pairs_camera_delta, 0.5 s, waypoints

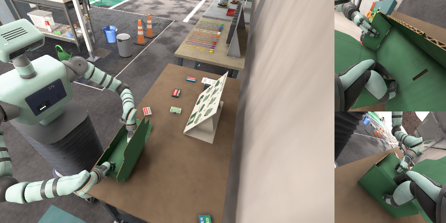R -291 309 867, 10 61 79, 36 -76 54, 15, tips 13 29 103, 18 54 105, 4 58 104. L -195 203 1028, 19 64 74, 9 -76 64, 0, tips 15 -27 91, 17 -38 89, 5 -39 53. Base. Camera 1695, 4 -69 -72

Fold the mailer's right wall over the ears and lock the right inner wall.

R: position x=-1 y=+13 z=+14 rotation rx=+0.0 ry=+0.0 rz=+0.1 grip=-14 thumb thumb_x=+1 thumb_y=+16 thumb_z=-6 index index_x=-1 index_y=-16 index_z=-5 middle middle_x=+0 middle_y=-3 middle_z=-1 | L: position x=+0 y=+0 z=+0 rotation rx=+0.1 ry=+0.0 rz=-0.2 thumb thumb_x=+2 thumb_y=-17 thumb_z=-11 index index_x=+3 index_y=+14 index_z=-12 middle middle_x=+0 middle_y=+0 middle_z=+0 | base forward=+0 left=+0 turn_left=+0.0
